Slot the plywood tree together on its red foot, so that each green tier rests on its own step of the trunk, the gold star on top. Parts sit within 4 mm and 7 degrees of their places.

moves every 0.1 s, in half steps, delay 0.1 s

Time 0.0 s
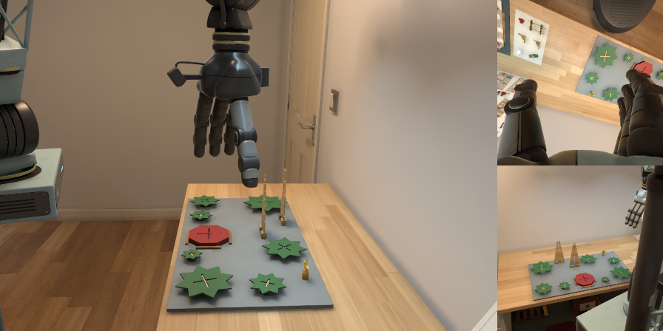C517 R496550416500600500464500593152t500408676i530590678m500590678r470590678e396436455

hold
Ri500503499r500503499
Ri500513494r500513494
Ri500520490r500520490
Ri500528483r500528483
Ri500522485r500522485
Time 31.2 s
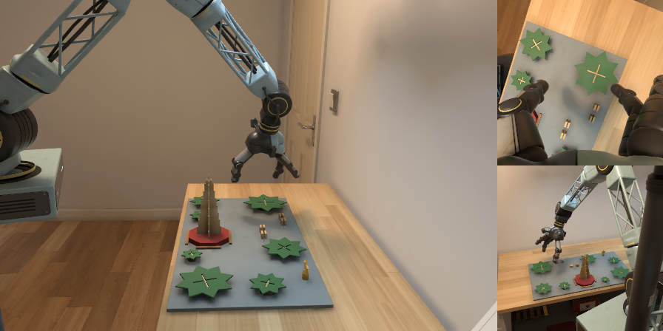C517 R514602553484591538593500538117t500429676i530625657m500569678r470624657e447464486

R534560545518490506500
R521552524511494504500
R508538509506498501500
R501520503
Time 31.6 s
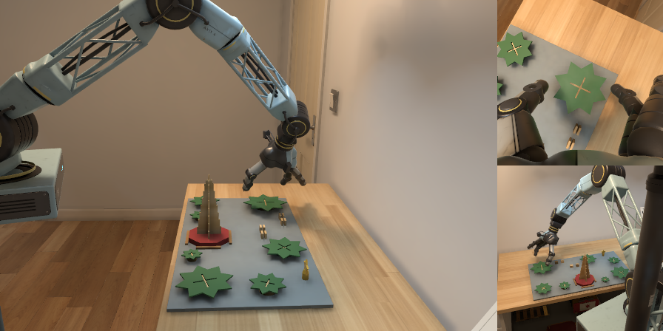C517 R522613563476586546589501545117t500428676i530625657m500569678r470624657e461480486

hold
R500500500
hold
hold
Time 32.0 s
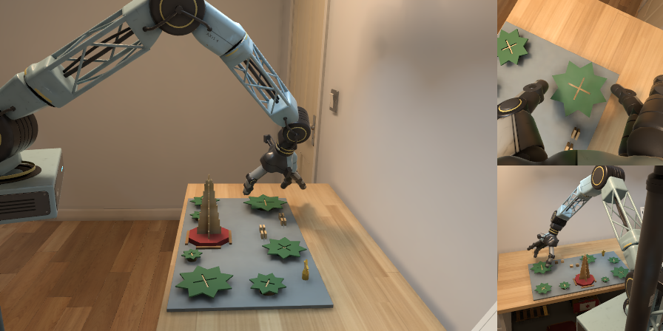C517 R522615564477585547589500545117t500428676i530625657m500569678r470624657e462482486

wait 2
R500512500
R500526500
R500544500
R500554500t500503500m500498500
R498548499t500506500m500495500
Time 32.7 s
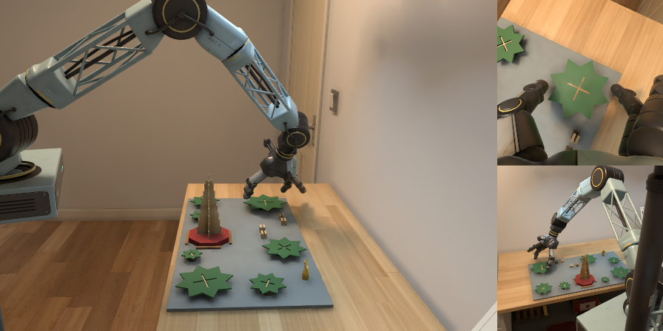C517 R522620564477585547589500545118t500428676i530625657m500569678r470624657e464485486

R498532499m500495500
R500514500m500495500
Rm500495500
hold
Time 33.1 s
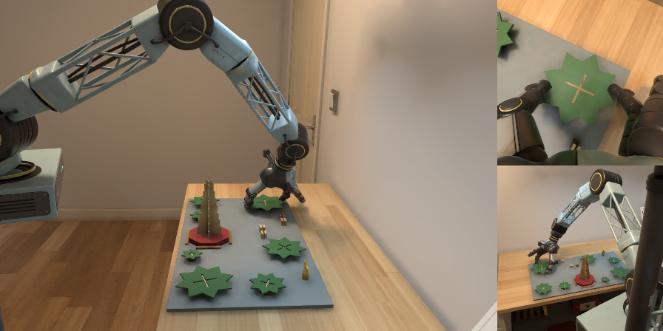C517 R522627564476585547589500545108t500433676i530625657m500564678r470624657e467490486

Rt500502500m500497500
Rt500499500
Rt500503500i500497503m500493500r500497503
Ri500493506r500493506
Rt500505500i500493506m500492500
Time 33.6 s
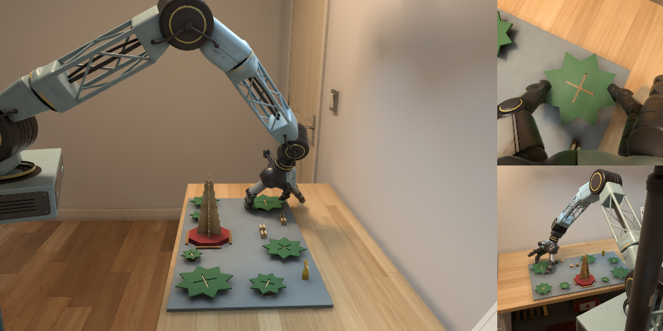C517 R522628564477585547589500545105t500433676i530625657m500561678r470624657e467490486

R498498499t500505500i500493506r500492506
R498488499i500493505r500492506
R499472497i500495504r500492506
R497448494r500492505
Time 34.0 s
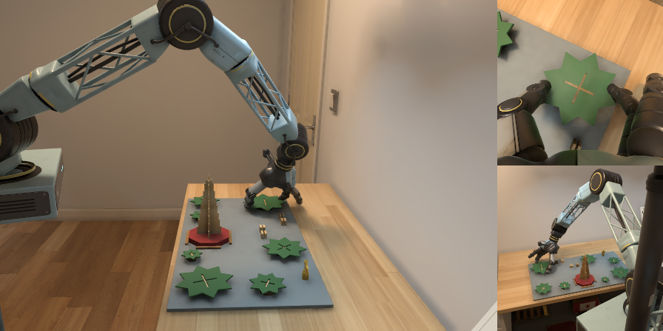C517 R522627564477585547589500545103t500434676i530616664m500560678r470615665e467489486

R491426488i500497502
R484412477i500499500r500496502
R475408464
R466414450i500498501r500498501
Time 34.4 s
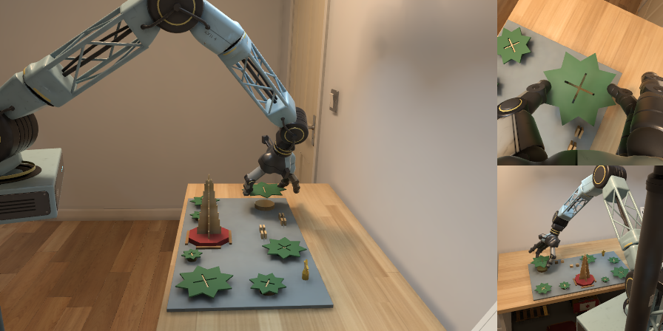C517 R520613561477585547589499545103t500434676i530611668m500560678r470607670e460479484

R459420444i500495503
R454428436
R452434431i500495503
R448442426
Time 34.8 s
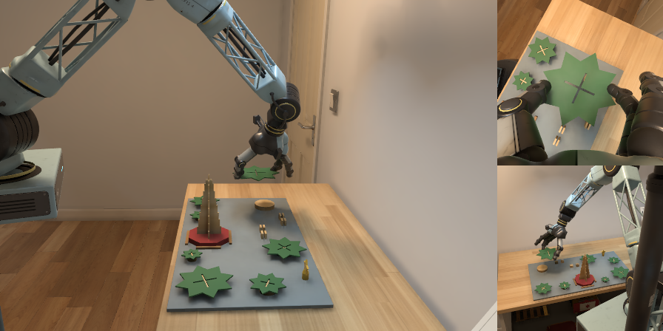C517 R512596550478585547590499545103t500434676i530608669m500560678r470605671e448464476

R447446425
R446452422
R444456421
R443462418
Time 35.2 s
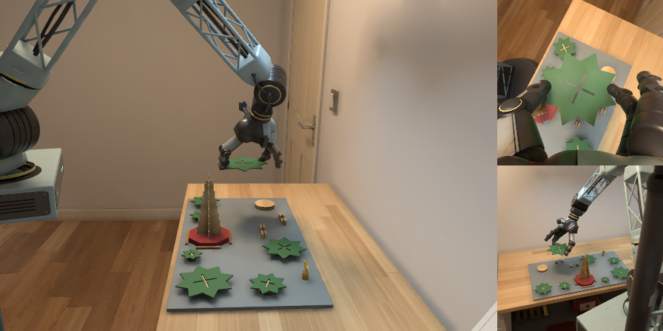C517 R499583532478585547590499545103t500434676i530605671m500560678r470605671e429450467

R443468416
R441478415
R441488415
R447510425
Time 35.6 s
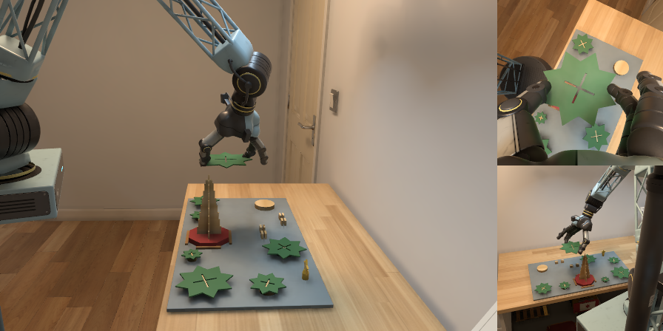C517 R488578517478585547590499545103t500434676i530605671m500560678r470605671e419444463

R458528441
R475536464
R491530483
R498518496
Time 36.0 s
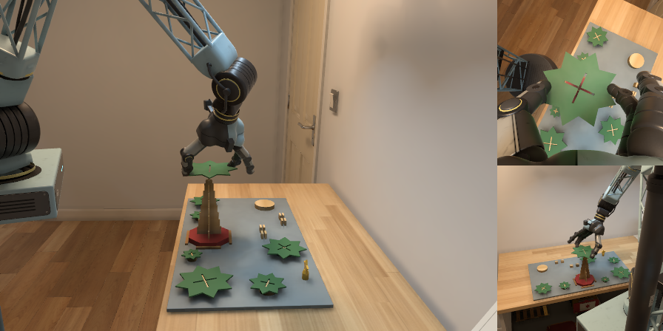C517 R479582504477585547589499545103t500434676i530605671m500560678r470605671e414442460

hold
hold
hold
hold
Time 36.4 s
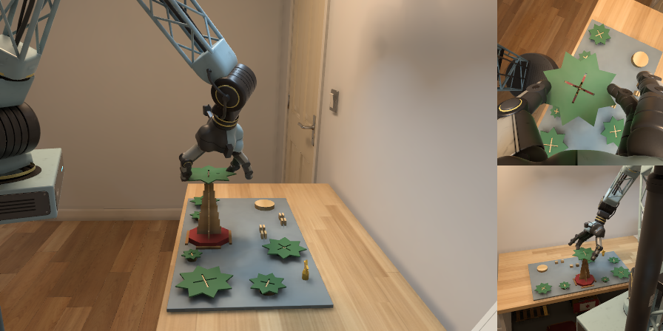C517 R479584504476585547589500545103t500434676i530605671m500560678r470605671e416443459

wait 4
R501500498
R501502498500502500500
R500506500498502499500
R500508500
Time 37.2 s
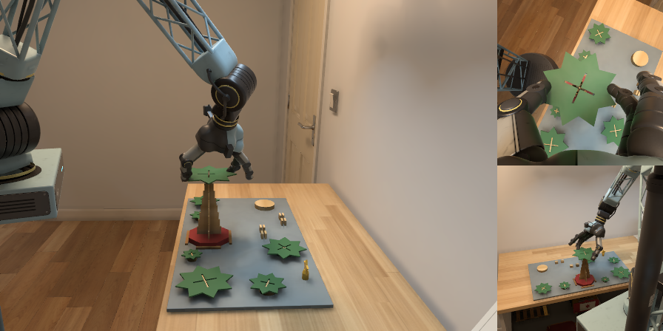C517 R479584504477585547590500544103t500434676i530605671m500560678r470605671e416443459

R500514500
R500520500
R500526500
R500532500
